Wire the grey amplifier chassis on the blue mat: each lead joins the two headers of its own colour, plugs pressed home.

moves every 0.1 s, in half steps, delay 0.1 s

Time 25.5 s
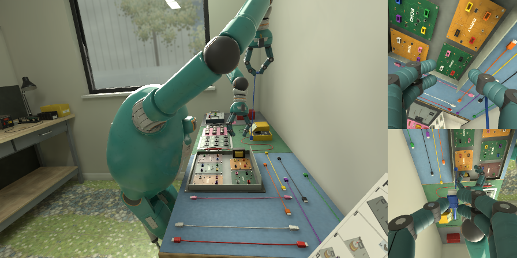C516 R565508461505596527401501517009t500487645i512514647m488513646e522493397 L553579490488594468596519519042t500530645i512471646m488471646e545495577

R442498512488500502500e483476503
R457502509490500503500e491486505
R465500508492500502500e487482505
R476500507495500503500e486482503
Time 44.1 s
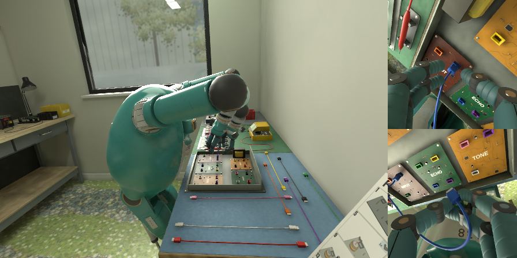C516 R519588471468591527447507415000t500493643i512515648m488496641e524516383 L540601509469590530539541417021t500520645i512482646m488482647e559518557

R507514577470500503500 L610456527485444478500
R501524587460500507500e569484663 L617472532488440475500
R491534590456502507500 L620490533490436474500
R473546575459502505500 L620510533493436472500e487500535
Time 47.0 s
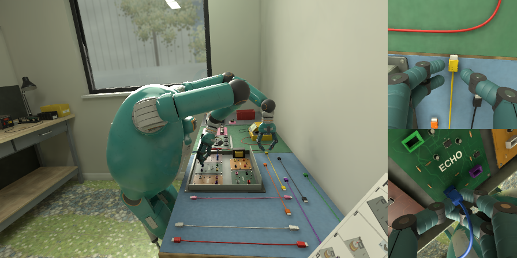C516 R508616498463589475448458426000t500496642i512517648m488497641e544525450 L598614524499600500599501486020t500519645i512482647m488482647e556523575

R498524497t500522486
hold
hold
R496512493t500518490i500466485m500489494 L503508501499500498500
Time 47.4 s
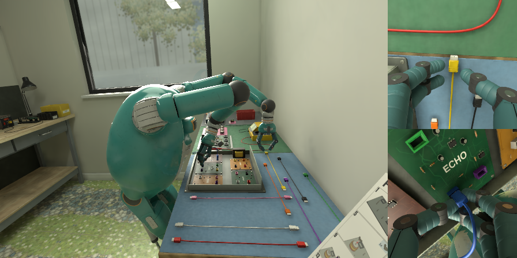C516 R508617498463589475448458426000t500499639i512520648m488497641e544526451 L598614524499600500599501486020t500519645i512482647m488482647e556523575

R496506493t500513494i500471489m500493497 L503516501
R497502495t500510495i500474490m500496498 L503518501
R495500496t500509496i500476491m500497499 L502518499
R495498496t500504498i500481493m500502501 L500516500
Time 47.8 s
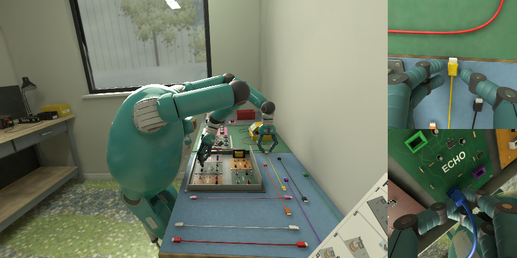C516 R508617498463589475448458426000t500498641i512519649m488497641e544526450 L599617524500600500599500486020t500519645i512482647m488482647e556525575

R496498498t500493502i500491496m500512503 L500510500t500496500i500505500m500504500
R496496498t500486504i500498498m500519505 L500504500499500498500t500495500i500506500m500505500
R497494499t500485504i500499498m500521505 L500502500t500495500m500505500
R498484501t500485504i500500498m500514503 Lt500495500i500506500m500505500
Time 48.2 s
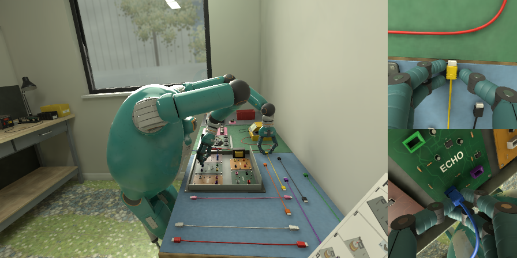C516 R508616498463590475448458426001t500492642i512518648m488504643e544525450 L599619524500600500599500486015t500517646i512485647m488484647e557526575

R505474502t500493501m500507501 Lt500499500i500506499m500505500
R525464495t500493500i500505498m500507500 Lt500499499i500502499m500501499
R544454489t500496500i500506500 Lt500494498i500505498m500504498
R546446488i500505501 Lt500489496i500507497m500507497
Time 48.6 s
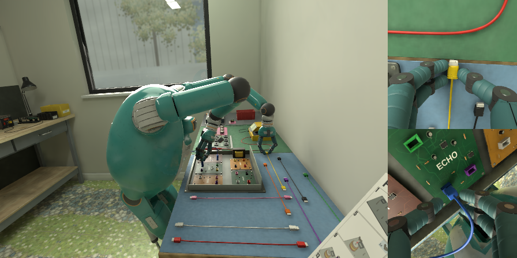C516 R510611497463590475448458426023t500479646i512518646m488519646e544522448 L599619524500600499599499486012t500516646i512487647m488487647e557526575

R536444491t500499500m500502500 Lt500487494i500510496m500509496
R520464495 Lt500488495
R506488499 Li500510496m500510496
hold
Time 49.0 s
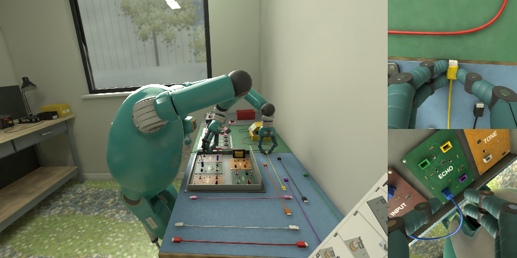C516 R518600495463590475448458426030t500476646i512523647m488523646e543516442 L599619524501600500599499486009t500513645i512487647m488487646e557526575

hold
R510488481500502500500t500494500i500506500m500506500 L500492500
R519474461502510499500 L500480496
R526468448506528499500 L498464480498500501500t500492497i500507498m500507498
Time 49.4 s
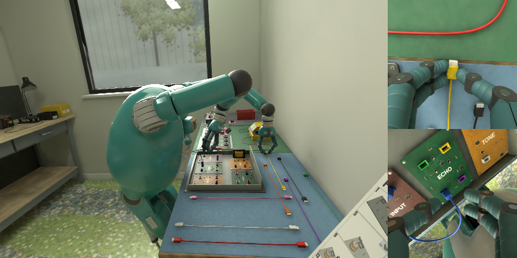C516 R518599494463589475447458426032t500475646i512524647m488524647e543516440 L599619524500600500599499486009t500513645i512487647m488487646e557526575

R527470443508544498500e485470396 L494448465496500500500
R527472439510558497500e472468382 L491430443492500502500
R529472438510566494500 L489416424488500502500
R527474439510570494500 L485408409486500503500e500460463
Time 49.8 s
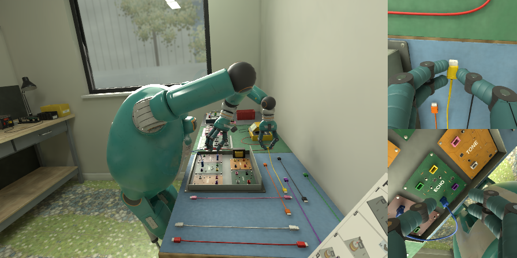C516 R524592482460591493426463444042t500470646i512529647m488529647e540509418 L598607516500600496599499486010t500514645i512487647m488487647e556520573

R527476439509570492500 L485400400486500503500
R527478439508572491500 L486398398485500502500
R524480438507572489500 L482402400485500502500
R525478440505568488500 L484398399485500502500
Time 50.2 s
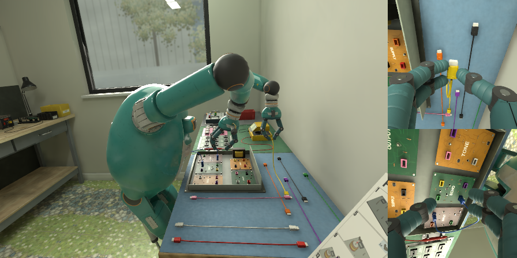C516 R530587469469593520405471488042t500470646i512529647m488529647e526504392 L595586495498599485599500486010t500514645i512487647m488487647e556512565

R525478440505564488500 L485400400486500503500
R527478439503556489500 L487400399486500503500
R526478441501546493500 L486398402485500502500
R523480448500526496500 L486398418487500501500
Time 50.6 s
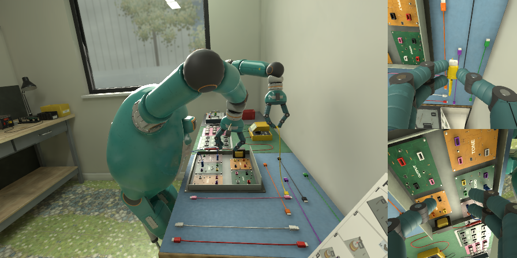C516 R536582456491594534408479533042t500470646i512529647m488529647e508502375 L591564473496597474599500486010t500514645i512487647m488487647e555505551

R519484457 L484400440491500500500
R512492477500502500500 L480398470
R505498493 L476398498
L469400527502498499500
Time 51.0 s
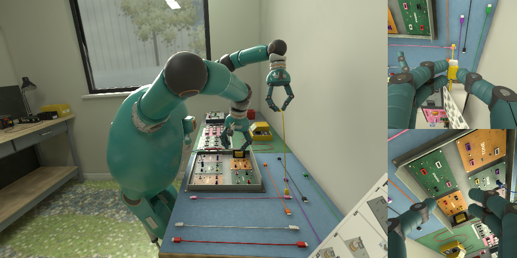C516 R540579447497594535412481544042t500470646i512529647m488529647e499503369 L587541459496595468599500486010t500514645i512487647m488487647e551498540

L463402544504498500500e467444528
Re500492504 L454408556507498501500
L447420565509498500500
L444434568511500499500m500508497
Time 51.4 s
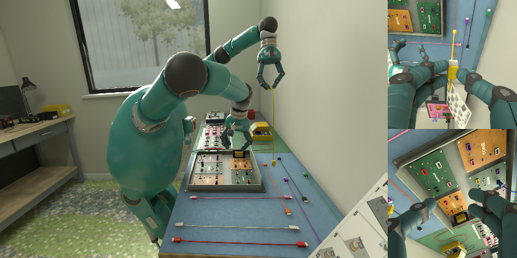C516 R540579447497594534413481545042t500470646i512529647m488529647e499502370 L579520467497596471599500487010t500514645i512487647m488487647e544487545

R499502503 L444454571511500499500m500507497
R505500513 L444470568509498500500t500491496i500508497m500508497
R510500526 L445484566510498501500t500491497
R516500539 L451494560510498501500t500492497i500507497m500507497
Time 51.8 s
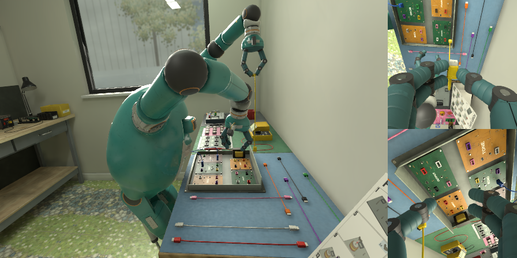C516 R541579448497594535412481544042t500470646i512529647m488529647e500502371 L566509483499597477599499488009t500514645i512487647m488487647e538479559

R520500551 L455498555509500500500
R524500562 L464500546507500501500
R526500570 L471500537505498502500i500506498
R525502564 L476500527504500500500
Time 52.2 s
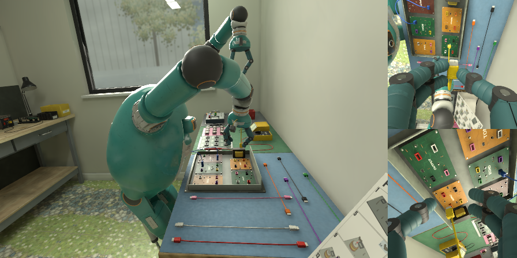C516 R545579459497594534412481544042t500470646i512529647m488529647e510500378 L557508495499599483599499489009t500514646i512488647m488487646e533477570

R521500553e538490547 L483500519
R516500539e525488536 L490500510503500501500
R511500528e520498528 L496500505
R505500513e509500511
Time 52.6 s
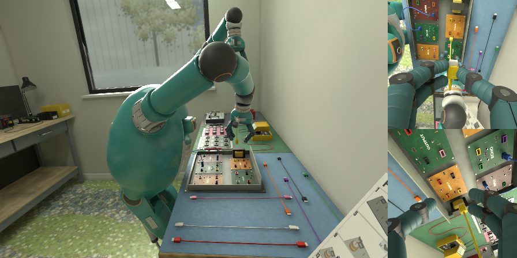C516 R550579471497594534412481544042t500470646i512529647m488529647e520497389 L553508500499599486599499489010t500514646i512488647m488487646e532477574

R500500504
R500498500 L500498500
hold
hold
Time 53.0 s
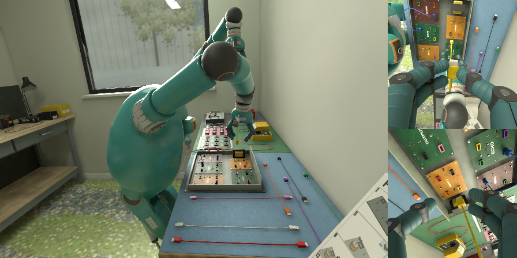C516 R550579473497594534412481545042t500470646i512529647m488529647e521497390 L553508500499599486599500490010t500514646i512488647m488487646e532477574

hold
hold
hold
hold
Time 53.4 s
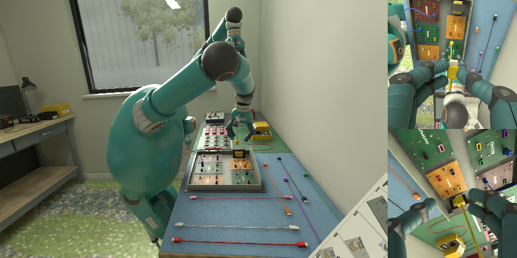C516 R551579473497594534412481545042t500470646i512529647m488529647e521497390 L553508500499599486599500489010t500514646i512488647m488487646e532477574

hold
hold
hold
hold
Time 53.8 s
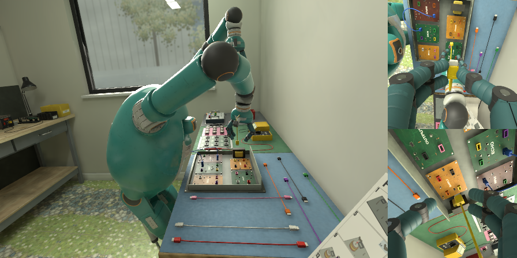C516 R551579473497594534412481545042t500470646i512529647m488529647e521497390 L553508500499599486599500489010t500514646i512488647m488487646e532477574

hold
hold
hold
hold
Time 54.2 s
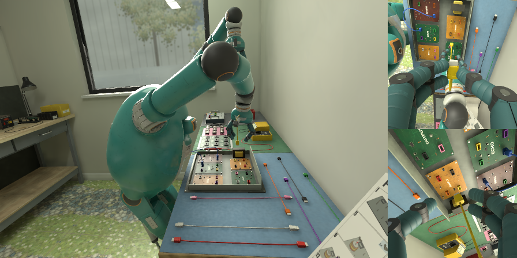C516 R551579473497594534412481545042t500470646i512529647m488529647e521497390 L553508500499599486599500489010t500514646i512488647m488487646e532477574

hold
hold
R501504513504502500500t500504500i500496500m500497500
R501508527508504498500t500505500i500494500m500495500
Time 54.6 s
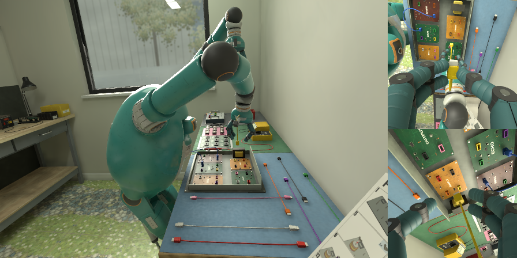C516 R551579473497594534412481545042t500470646i512529647m488529647e521497390 L553508500499599486599500489010t500514646i512488647m488487646e532477574

R501512534510504497500t500505500
R501516534508504498500t500505500i500494500m500495500
R501520522t500505500i500494500m500495500
R501522511t500505500m500495500
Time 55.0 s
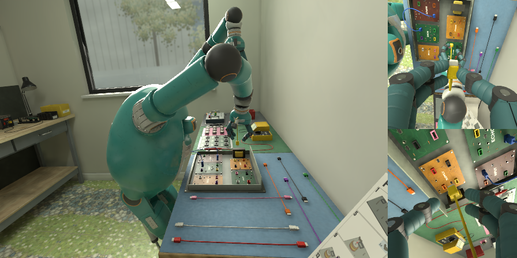C516 R551581480500592540413480546031t500475646i512523647m488524646e524499393 L553508500499599486599500490010t500514646i512488647m488487646e532477574

R500520504t500503499i500497499m500498499
R501514502t500507498i500495498m500495499
R500508500t500501500i500499500m500499500
Rt500499501i500501501
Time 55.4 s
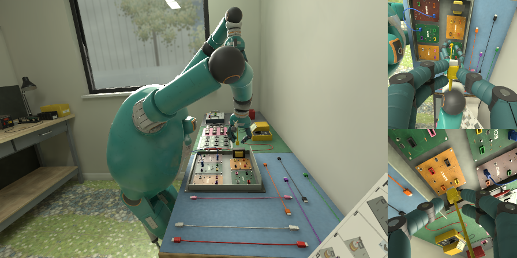C516 R551585481500592540414480546021t500481645i512518646m488520646e526500395 L553508500499599486599500489010t500514646i512488647m488487646e532477574

Ri500502501
Rt500503500i500497500m500497500
Rt500505500i500495500m500496500
Ri500495500
Rt500505500i500495500m500496500
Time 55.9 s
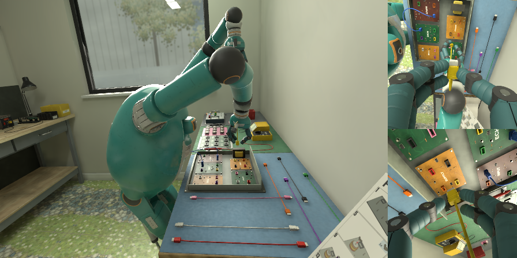C516 R551586481500592540414480546016t500483645i512516647m488517646e526500395 L553508500499599486599500489010t500514646i512488647m488487646e532477574

Rt500505500i500495500m500496500
Rt500505500i500495500m500496500
Rt500499500i500500499m500496501
Ri500500499m500496500
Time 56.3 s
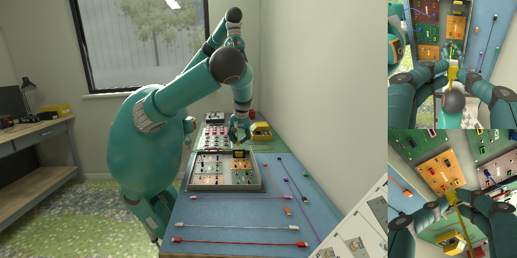C516 R551586481500592540414480546009t500487646i512513648m488513646e526500395 L553508500499599486599500489010t500514646i512488647m488487646e532477574

Rm500495500
Rm500494500
Rm500495500
Rt500505498i500496499m500498499
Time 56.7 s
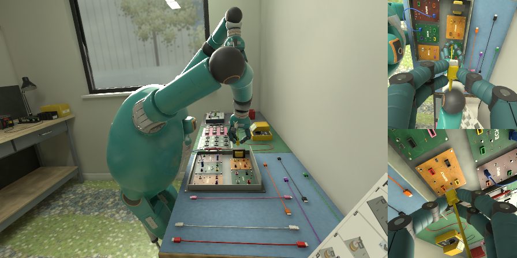C516 R551586481500592540414480546008t500485646i512514647m488508647e526500395 L553508500499599486599500489010t500514646i512488647m488487646e532477574

Rt500510496i500492497m500496497
Rt500513495i500489496m500494496
hold
Ri500489496
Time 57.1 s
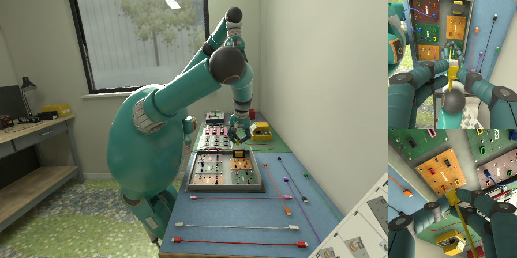C516 R551586481500592540414480546002t500489644i512513647m488503644e526500395 L553508500499599486599500489010t500514646i512488647m488487646e532477574

Ri500488495
hold
Rt500508496
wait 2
R499484489 L502518515491500500500e495508532
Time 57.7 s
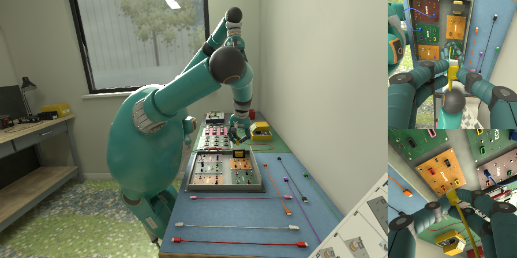C516 R551586481500592540414480546000t500490644i512513647m488501643e526500395 L553508500499599486599500489010t500514646i512488647m488487646e532477574

R498466476501500502500 L506538531482500501500
R498454469499502503500t500509496i500489496 L509554543474500503500
R495448464 L511570547466502505500
R495432459499500503500 L510584545456502507500t500491496m500506498
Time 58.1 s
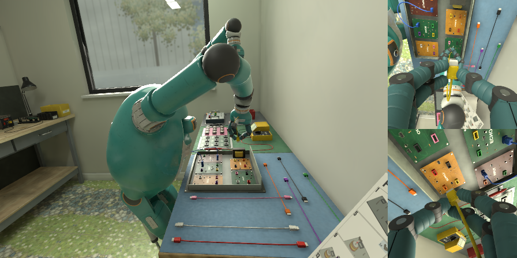C516 R550578476499592540414479547000t500490644i512513647m488501643e521498390 L554517506497596471599499489010t500514646i512488647m488487646e531483586

R496422456498500505500 L508594539448502506500t500490496
R498410460497502506500 L506600522444504507500t500489495i500507497m500507497
R497402467497502506500 L501602502442504508500t500488495i500508497m500509497
R500398475497502506500e469470497 L499598482441502510500i500509497e470562549
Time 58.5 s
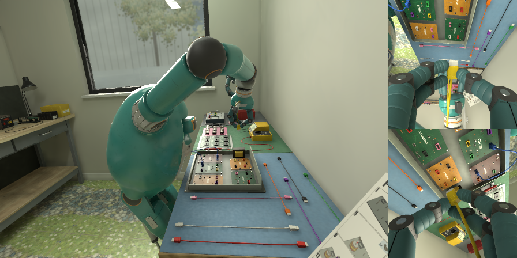C516 R550560467497592539416477548000t500490644i512514647m488501643e512495383 L555538512492577437599500487009t500514645i512487647m488487646e524502610

R502398483497502506500e478470506 L499594466441502510500t500488495
R502402495497502506500e488470516 L498586455444502507500
R503404505 L496580449447502507500
R505410513498502504500 L495578443448500506500
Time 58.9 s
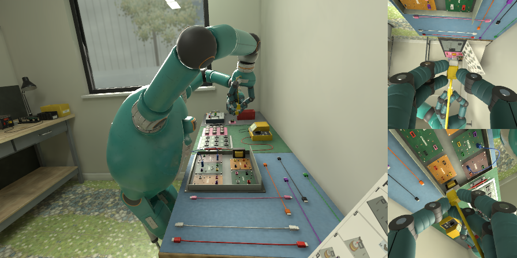C516 R550538464494592538417474550000t500490644i512514647m488501643e507489384 L555557503486544411599500485009t500513645i512487647m488487647e522515617

R505418518498502505500 L494574437451500507500t500489495i500508497
R506428522 L492566438457502506500t500488495i500509497
R506440522499500503500 L493556444464500505500t500489495i500508497
R505450520 L494544453474500503500t500491497i500506498m500507498
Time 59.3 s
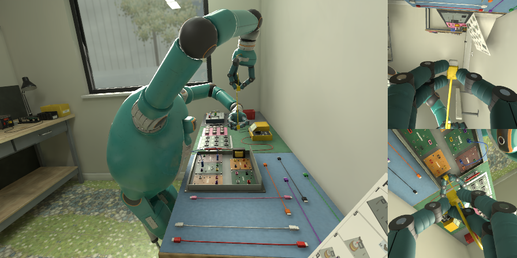C516 R551520468492593537419472551000t500490644i512514647m488501643e508483390 L553571490483511402599500483009t500513645i512487647m488487647e533540613

R503460517499500503500 L495532464483500503500t500493497i500505498m500506498
R502476508 L497518479491500500500t500497499i500502499m500502499
Lt500500499i500499500m500499500
R500500500 L499500498500500500500t500502500i500498500m500498500
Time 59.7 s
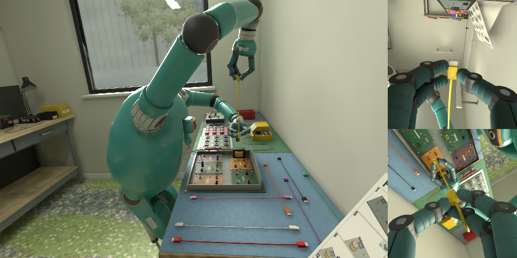C516 R552513471490593536419471551000t500490644i512514647m488501643e510480396 L552577483483500401599500483010t500514645i512487647m488487647e536557608

Lt500503500i500497500m500497500
Lt500504500i500496500m500496500
Lt500510500i500490500m500490500
Lt500510500i500490500m500490500
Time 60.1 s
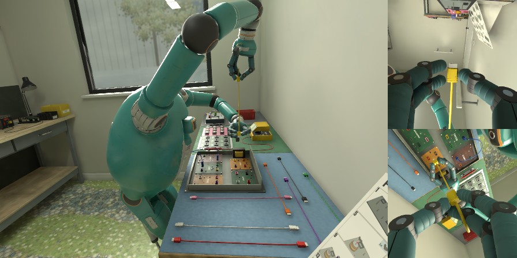C516 R552513471490593536419471551000t500490644i512514647m488501643e510480396 L552577483483500401599500483018t500518645i512483647m488483647e536557608

hold
hold
hold
Li500499499
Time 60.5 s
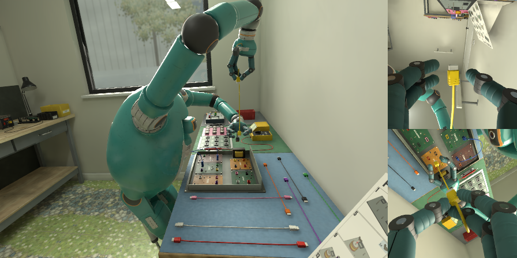C516 R552513471490593536419471551000t500490644i512514647m488501643e510480396 L552577483483500401599500483035t500527645i512475647m488474647e536557608

hold
L499500503
L500500504
L502498503507502501500
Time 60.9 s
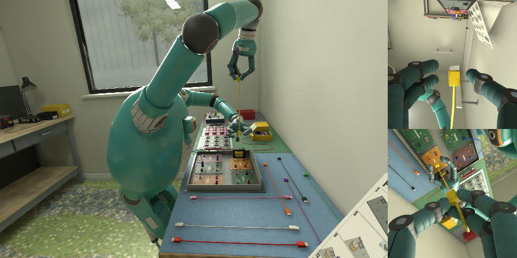C516 R552513471490593536419471551000t500490644i512514647m488501643e510480396 L552577484483500401599500483036t500527645i512474646m488474647e536557608

L504494502516502500500
L505490504524504502500
L504490507531506503500
L505488509540506502500
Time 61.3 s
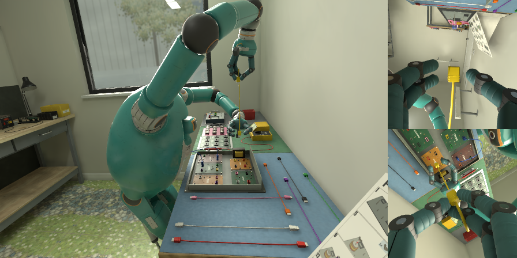C516 R552513471490593536419471551000t500490644i512514647m488501643e510480396 L553576485481513403598503481036t500527645i512474646m488474647e538548608

L505486509548506503500e515390478
L508484509555508503500e513392470
L509484508559510503500e516400456
L509484508559508503500e517404444
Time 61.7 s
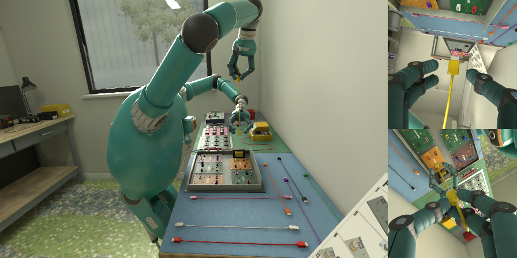C516 R552513471490593536419471551000t500490644i512514647m488501643e510480396 L554573487475546415597513479036t500527645i512474646m488474647e541525603

L509486508555506503500e514410439
L508484507549506502500
L506486506542506501500
L506490506533504502500
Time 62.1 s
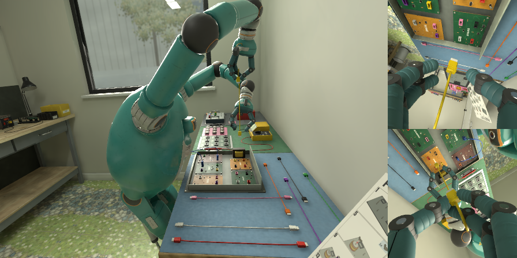C516 R552513471490593536419471551000t500490644i512514647m488501643e510480396 L556571489470574440596523481036t500527645i512474646m488474647e544506591

L506490506526502501500
L502494503515502503500
L500496500505502502500
hold
